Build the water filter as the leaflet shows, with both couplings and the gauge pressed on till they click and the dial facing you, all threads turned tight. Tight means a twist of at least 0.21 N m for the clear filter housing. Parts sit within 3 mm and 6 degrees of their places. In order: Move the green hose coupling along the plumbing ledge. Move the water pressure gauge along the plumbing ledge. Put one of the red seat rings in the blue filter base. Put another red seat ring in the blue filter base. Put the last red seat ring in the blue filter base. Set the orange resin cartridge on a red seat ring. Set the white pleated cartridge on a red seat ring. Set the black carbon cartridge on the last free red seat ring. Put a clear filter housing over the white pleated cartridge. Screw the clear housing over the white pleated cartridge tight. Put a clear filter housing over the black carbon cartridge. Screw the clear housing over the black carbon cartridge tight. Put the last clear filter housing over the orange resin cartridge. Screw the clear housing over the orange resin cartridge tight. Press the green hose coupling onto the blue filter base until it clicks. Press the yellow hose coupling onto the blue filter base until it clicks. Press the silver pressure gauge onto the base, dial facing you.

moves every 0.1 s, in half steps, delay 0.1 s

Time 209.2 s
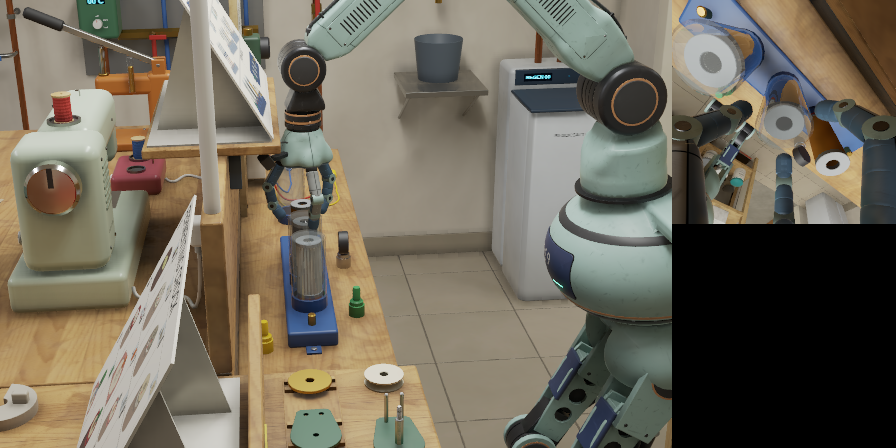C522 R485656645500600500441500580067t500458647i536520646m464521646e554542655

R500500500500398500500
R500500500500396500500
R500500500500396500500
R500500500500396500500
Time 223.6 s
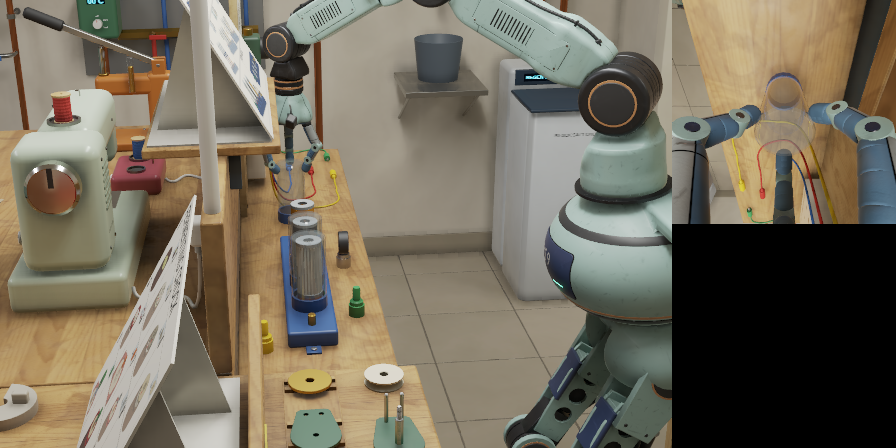C522 R474660737500600500409500542052t500467646i530517646m470517646e544563698

R518474479500498500500
R533468462500494500500
R548456446498490501500
R555448434498486501500
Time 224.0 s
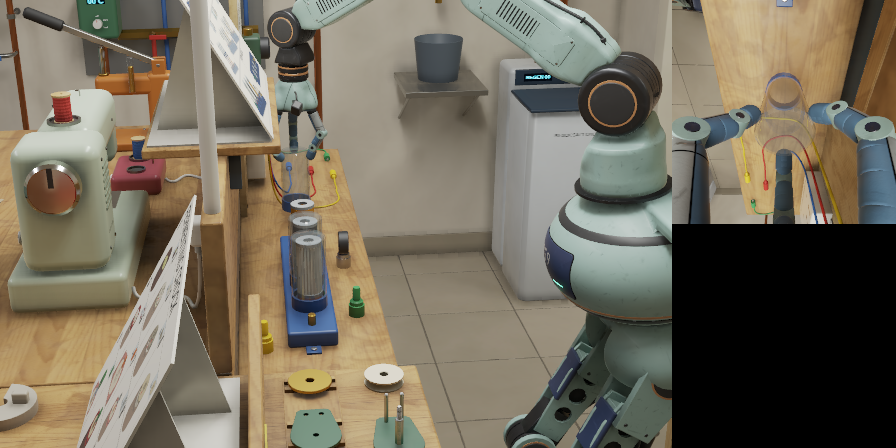C522 R481653729499600500408499539052t500467646i530517646m470517646e550552693

R557444429500486500500
R556438424500484500500
R550434421498484501500
R538434419498484501500
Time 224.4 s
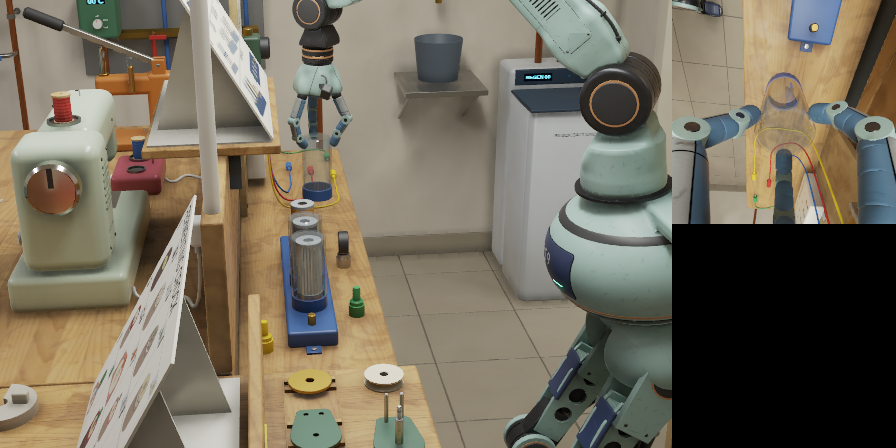C522 R493641713497600500404497528052t500467646i530517646m470517646e564536682

R525434413500482500500
R506438409499482498500
R487444404497484499500
R468456402498486501500
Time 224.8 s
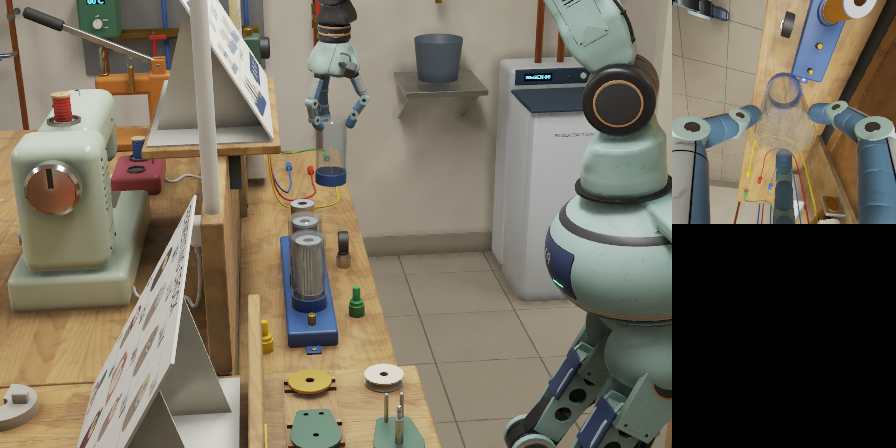C522 R496629697496600500402497517052t500467646i530517646m470517646e573529672

R460468400498486501500i475488490
R457482402498486501500
R460496407498488501500
R469512425
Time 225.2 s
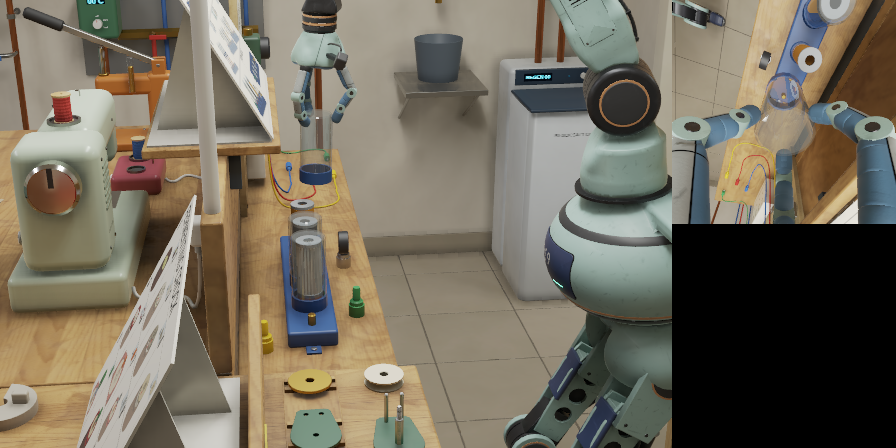C522 R488623675496600499400496507052t500467646i530517646m470517646e570530666

R481522451
R491516475
hold
hold
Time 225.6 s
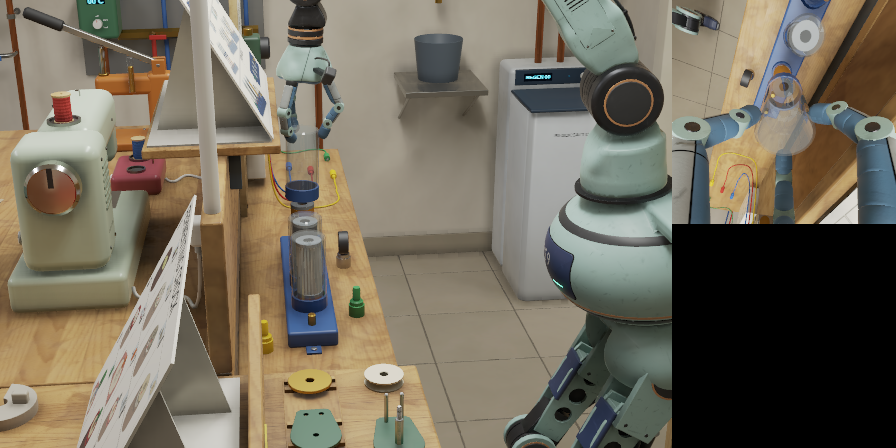C522 R484626666496600499400496505052t500467646i530517646m470517646e567531664

hold
R500510500
R500520500
R500528500
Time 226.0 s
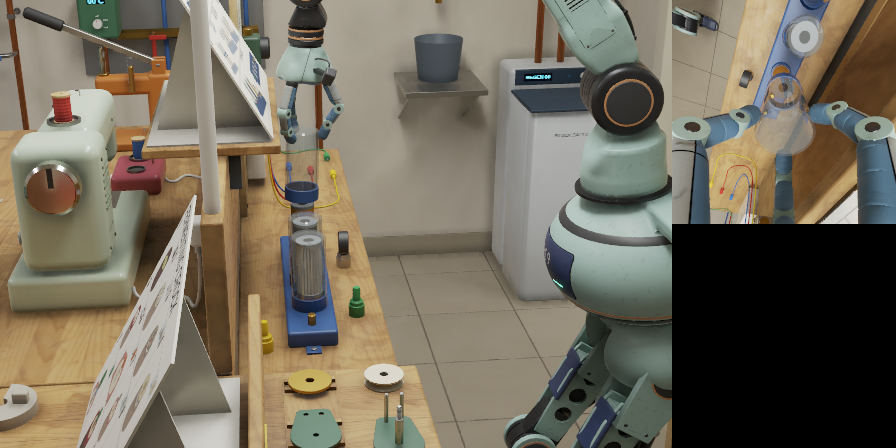C522 R484628666496600499400496505052t500467646i530517646m470517646e567532664

R498534501
R500544500
R500556500
R500562500
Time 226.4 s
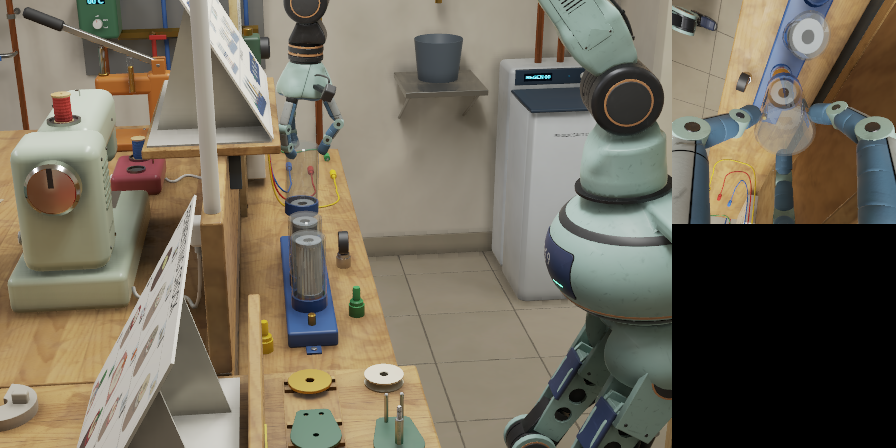C522 R484638666496600499400496505052t500467646i530517646m470517646e563534664

R500562500i475489489
R500554500
R497544499499500498500
R496534500500500496500
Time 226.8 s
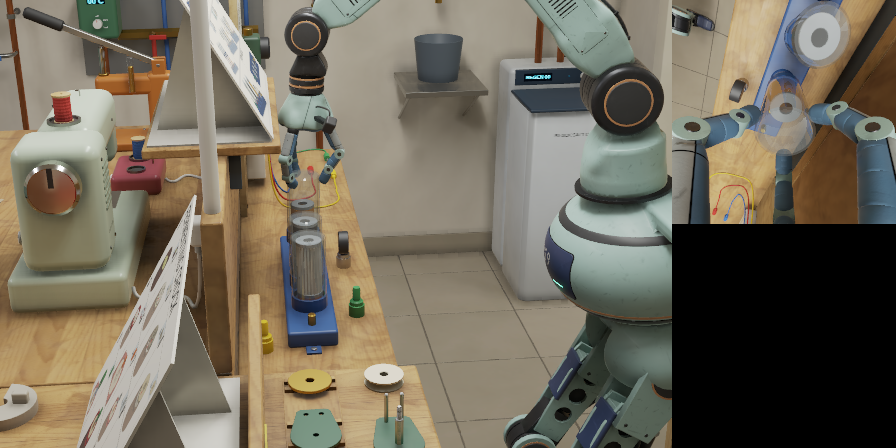C522 R484650666496600498400496505052t500467646i530517646m470517646e558538664

R493526500500500493500
R494512499
R500504500
hold
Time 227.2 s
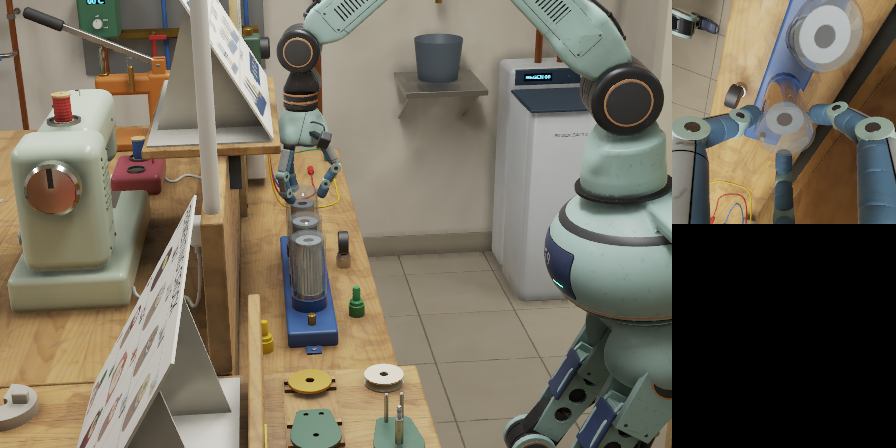C522 R483653666500600499400500505052t500467646i530517646m470517646e555541664

hold
hold
R499502498502500499500
R499506498
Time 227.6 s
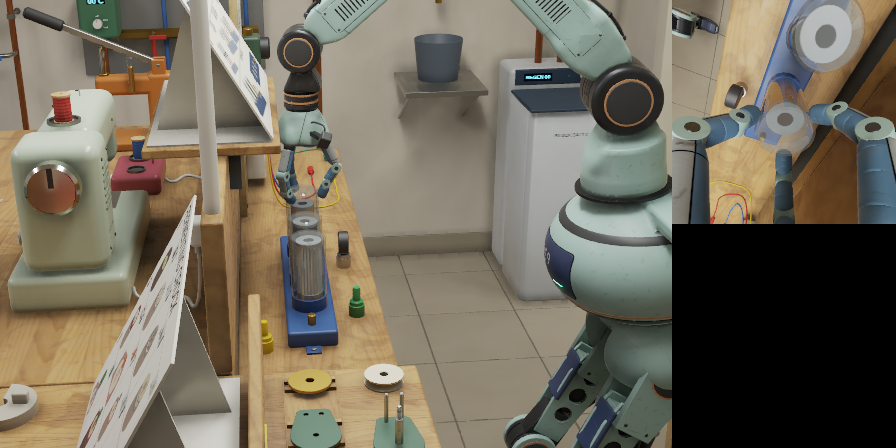C522 R483654666500600499400500505052t500467646i530517646m470517646e554541664

R499508498
R498508501
R500508500
R500508500
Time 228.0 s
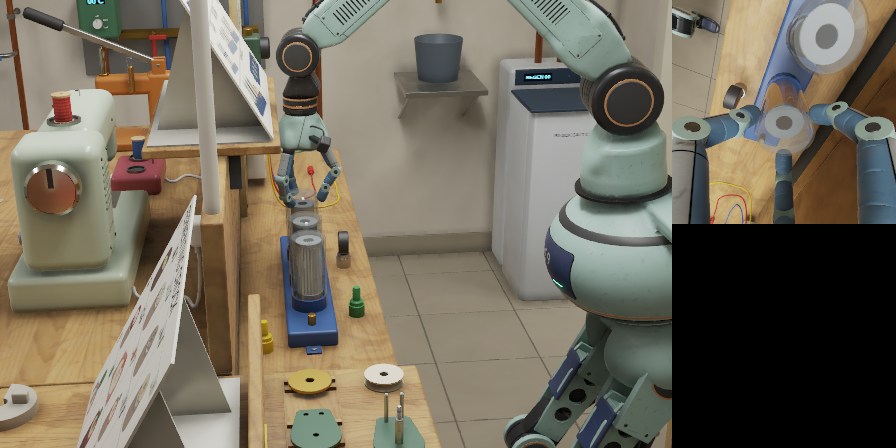C522 R483656666500600499400500505052t500467646i530517646m470517646e553542664

hold
R500498500
hold
R498500501
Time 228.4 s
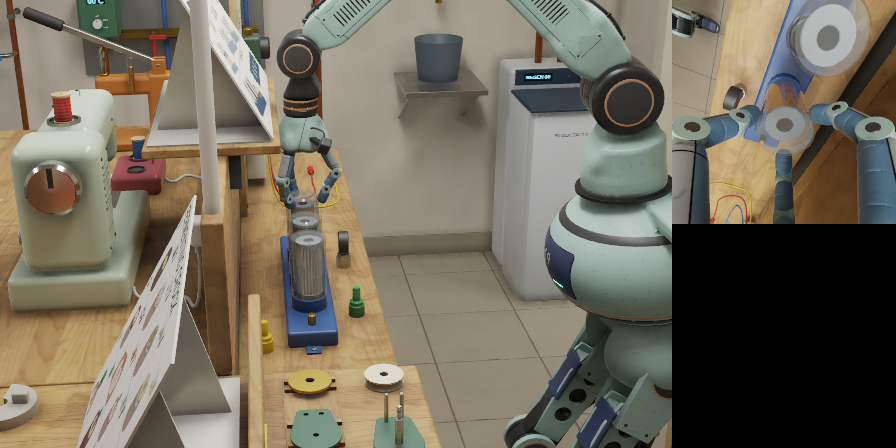C522 R483656666500600499400500505052t500467646i530517646m470517646e553542664

hold
hold
hold
R498500501500544500500
R498500501500592500500
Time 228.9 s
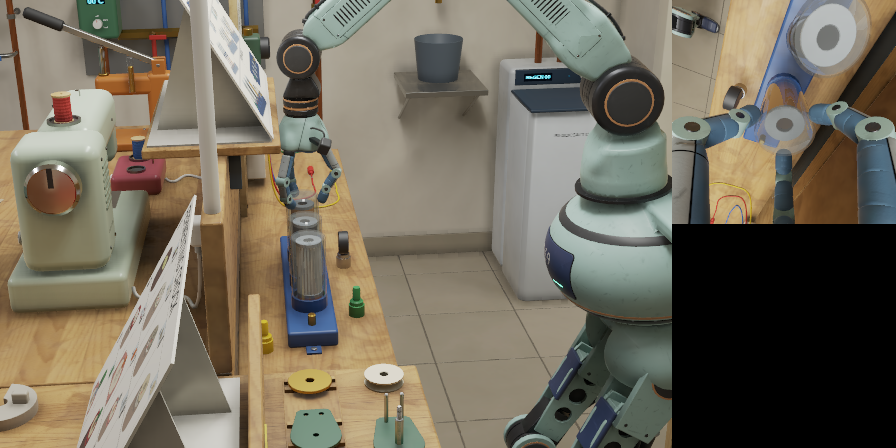C522 R483656666500600500400500509052t500467646i530517646m470517646e553542664

R498500501498610501500
R499500503498612501500
R499500503497614499500
R499500503497610499500
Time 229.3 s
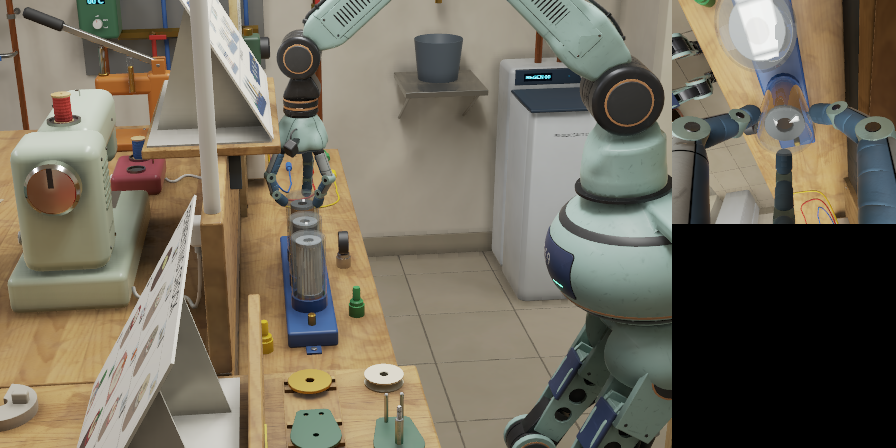C522 R483656666500600499446501584052t500467646i530517646m470517646e553542664

R499500503500610500500
R499500503500614500500
R501500502500612500500
R501500502498612501500
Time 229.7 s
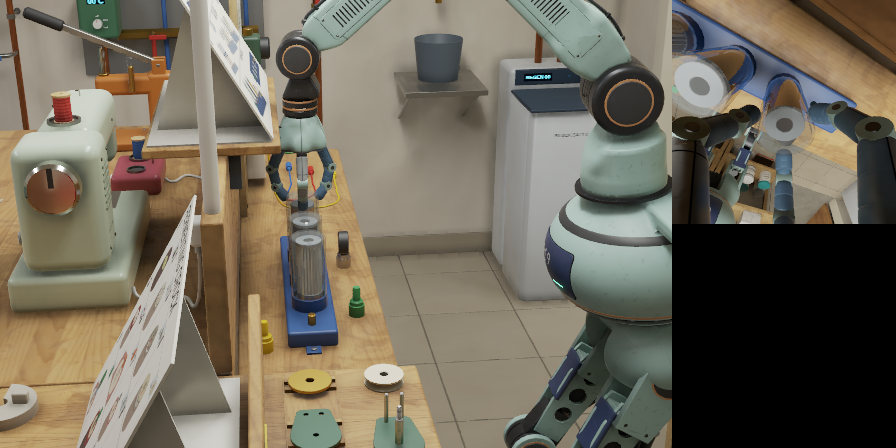C522 R483656666500600500526500597052t500467646i530517646m470517646e553543664

R501500502498610501500
R501500502500610500500
R501500502500612500500
R501500502500606500500
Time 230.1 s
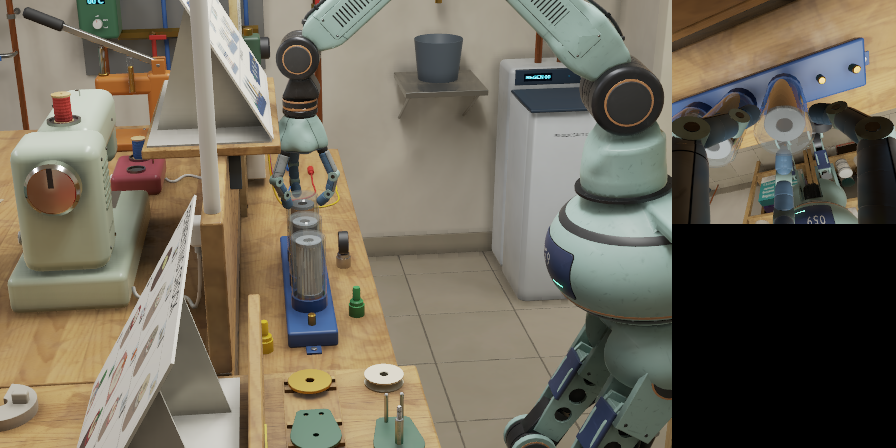C522 R483656666500600500583500555052t500467646i530517646m470517646e553543664

R501500502500564500500
R501500502500524500500
hold
hold
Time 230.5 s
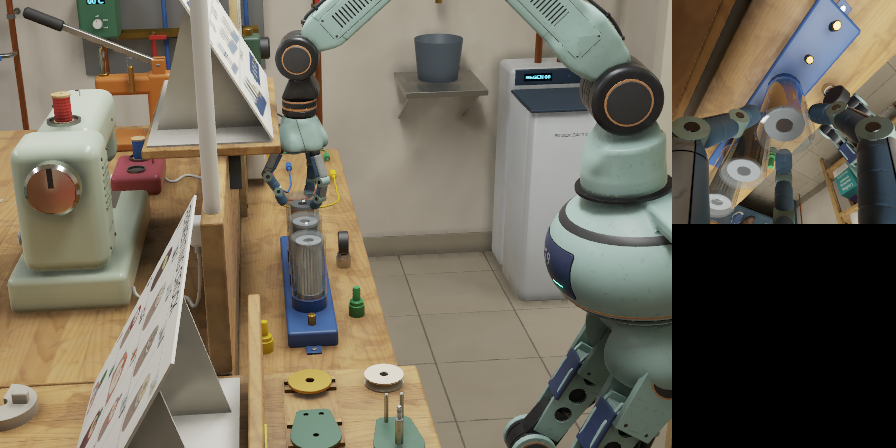C522 R483656666500600500598500519054t500465646i531517646m469517646e553543664

Rt500509497i487494496m513493496
Rt500499500i500500501m501500500
Rt500498500i502501500m498501500
Rt500496500i503502500m497502500
Rt500495500i505503500m496503500
Rt500495500i504503500m496504500
Rm497502500
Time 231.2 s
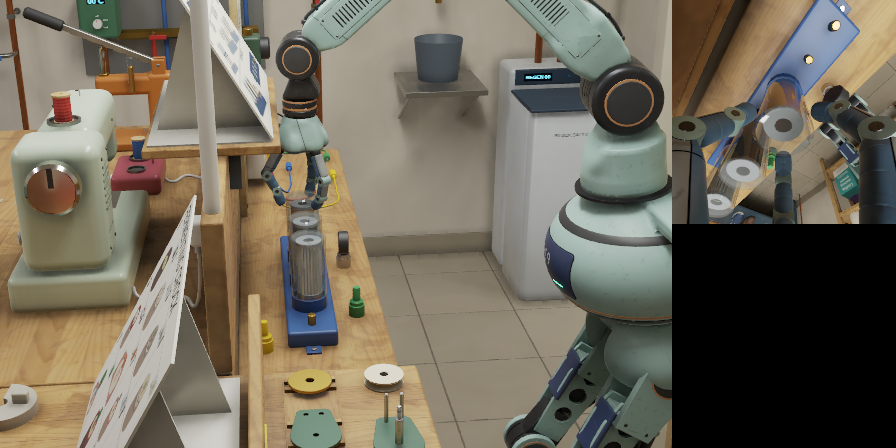C522 R483656666500600500598500519063t500461646i534519646m466519646e553543664

Rm499501500
R500496500500492500500
R500490500500478500500
R500490500500452500500
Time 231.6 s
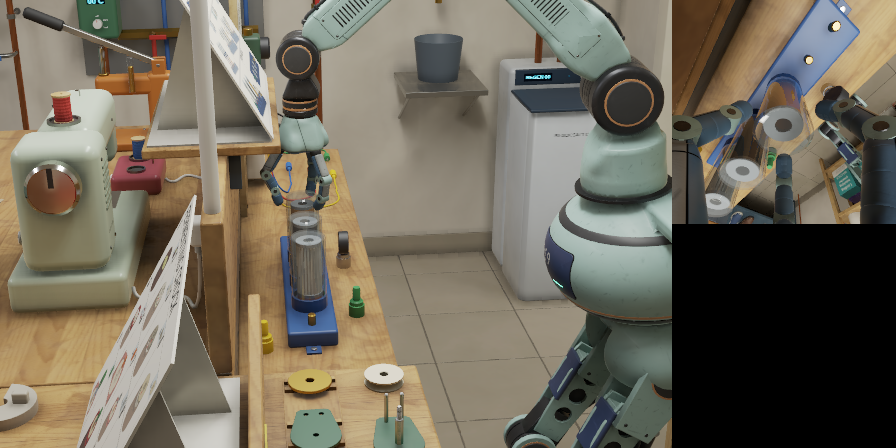C522 R483655666500600500596500526067t500458646i536520646m464521646e554542664

R500496500500420500500
R500500500500400500500
R500500500500396500500
R500500500500394500500
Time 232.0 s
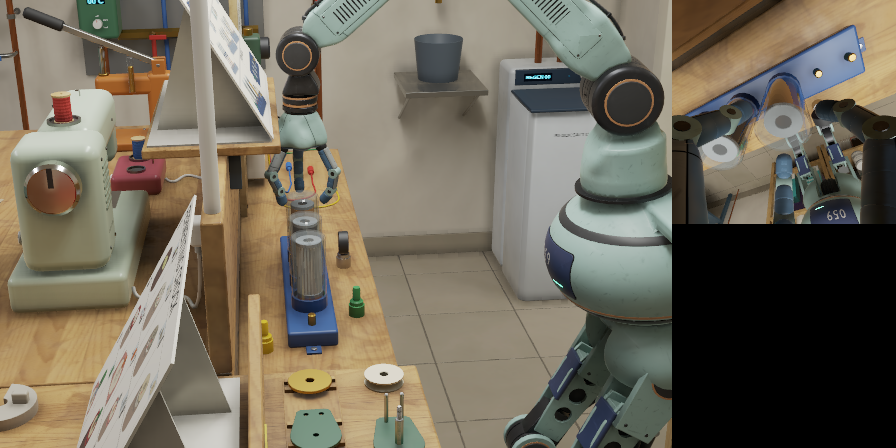C522 R483654666500600500566500575067t500458646i536521646m464521646e554542664

R500500500500396500500
R500500500500394500500
R500500500501396502500
R500500500501396502500
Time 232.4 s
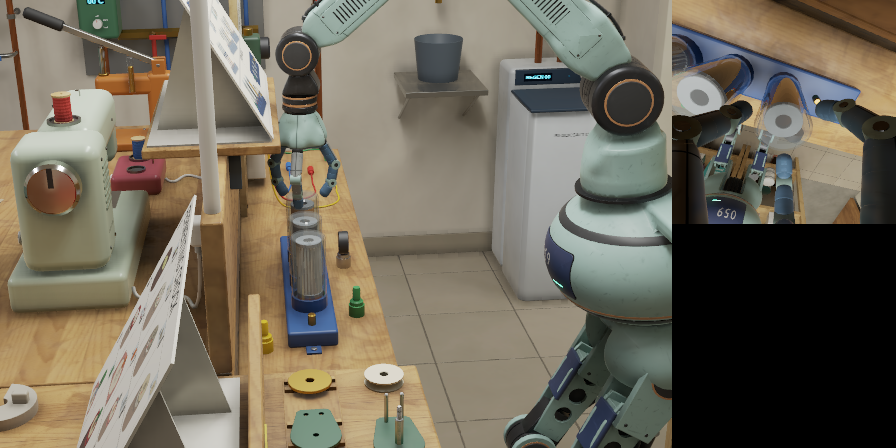C522 R483654666500600499483500599067t500458646i536521646m464521646e554542664

R502500499500396500500
R500500500500394500500
R500500500500394500500
R500500500502396499500
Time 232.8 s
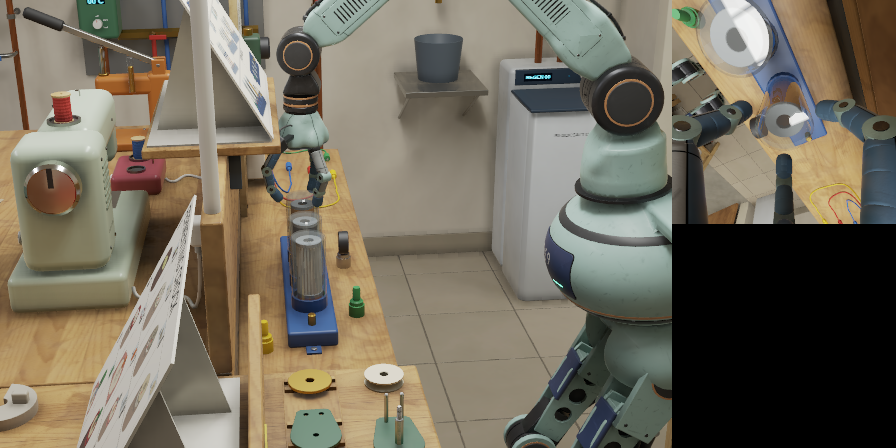C522 R483654666500600499424500565067t500458646i536521646m464521646e554542664

R500502500502394499500
R500502500500394500500
R500500500500394500500
R500498500501396502500
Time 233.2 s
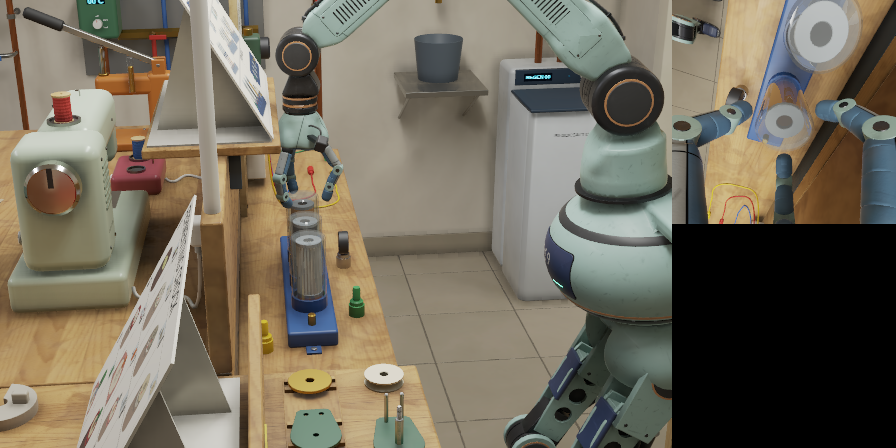C522 R483655666500600499402500482067t500458646i536521646m464521646e554542664

R500500500501394502500
R500500500500392500500
R500500500502392499500
R500500500502394499500
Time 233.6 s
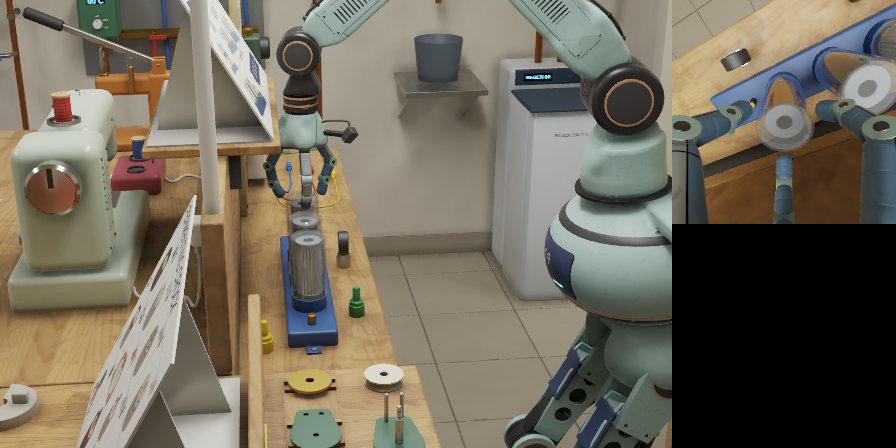C522 R483654666500600499436499423067t500458646i536521646m464521646e554542664

R500500500500396500500
R500500500500396500500
R500500500501396502500
R500500500501394502500
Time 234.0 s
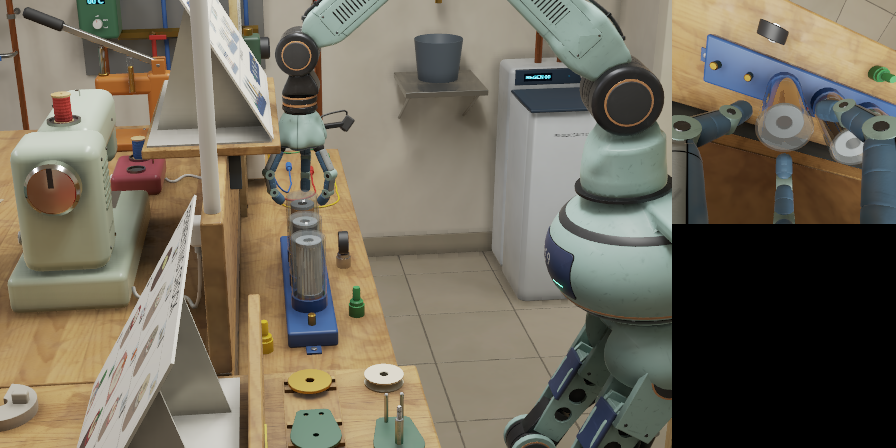C522 R483654666500600499519499402067t500458646i536521646m464521646e554542664

R500500500500394500500
R500500500500396500500
R500500500501396502500
R500502500501410502500
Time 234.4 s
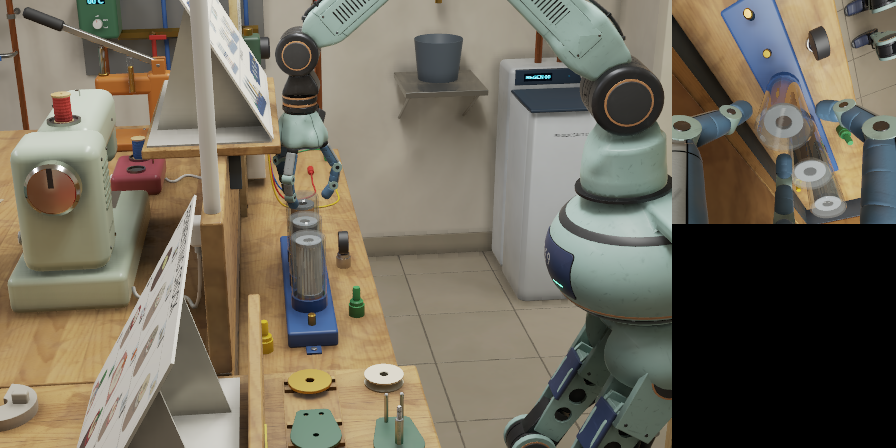C522 R483654666500600499584500445067t500458646i536521646m464521646e554542664

R500508500500438500500
R500510500500466500500
R500506500500486500500
hold
